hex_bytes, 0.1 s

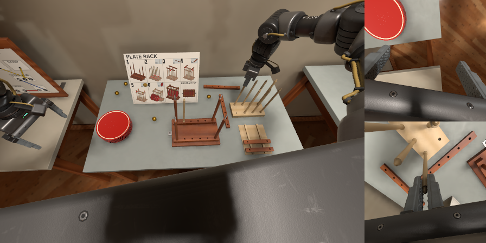R 331 571 542, 0 100 0, -46 0 -89, 9. L -439 439 210, 0 100 0, -33 0 -94, 110. Base. Head -11 61. Camera 1571, 0 88 48, 100 0 0

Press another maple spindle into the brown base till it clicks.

7F9810736800800800FFF800800800800800800000800800800800800
